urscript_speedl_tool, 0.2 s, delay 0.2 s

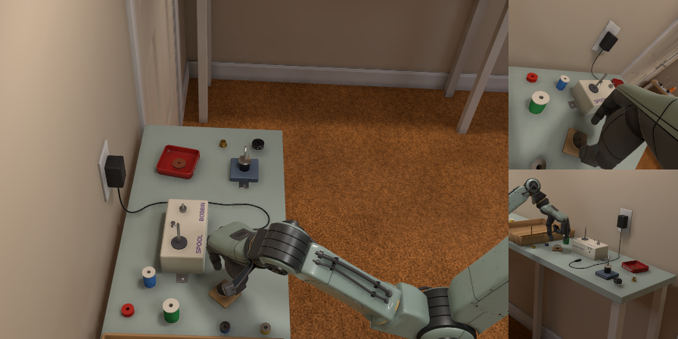R -5 986 675, -3 100 4, -58 -4 82, 28, tips 19 24 149, 20 89 150, 8 52 90, -13 49 80. Camera 1051, 4 71 70, 100 -5 0

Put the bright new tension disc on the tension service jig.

speedl(in_tool([0.000, 0.000, 0.002, 0.00, 0.00, 0.00]), a=5)
rq_move(193)
set_thumb([0.000, 0.000, 0.000])
set_index([0.000, 0.000, 0.000])
set_middle([0.000, 0.000, 0.000])
set_ring([0.000, 0.000, 0.000])
